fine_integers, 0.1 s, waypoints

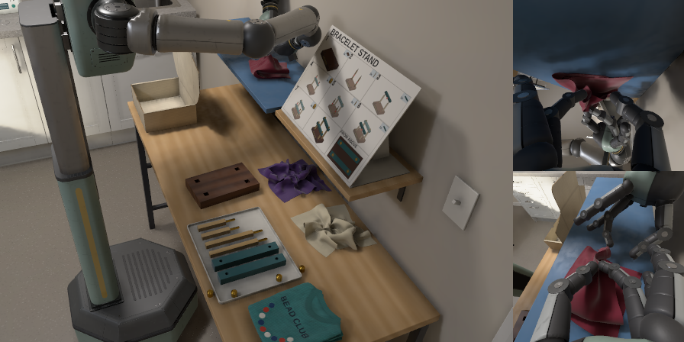R 628 19 401, -19 80 -56, 97 24 1, 0, tips 0 -9 145, 23 78 145, 0 6 148, -23 78 145. L 663 87 378, -26 -69 -67, 93 -36 1, 34, tips 0 27 145, 23 -98 133, 0 -25 147, -23 -103 129. Base. Camera -76 -1438 1113, 33 72 -61, 92 -39 3
62761,1870,40121,-13936,-17945,-7525,0,0,-934,14537,2303,7771,14490,0,627,14844,-2303,7819,14512,66285,8717,37790,20709,14230,-9096,3432,0,2680,14465,2303,-9764,13349,0,-2522,14666,-2303,-10286,12891,0,0,0

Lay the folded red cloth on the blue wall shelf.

62722,1898,40146,-13870,-17995,-7501,0,0,40,14161,2303,7779,14483,0,-1242,13918,-2303,7785,14527,66097,8601,37170,19897,14380,-9374,3464,0,2724,14475,2303,-10265,12864,0,-2552,14674,-2303,-10305,12927,28,14,0
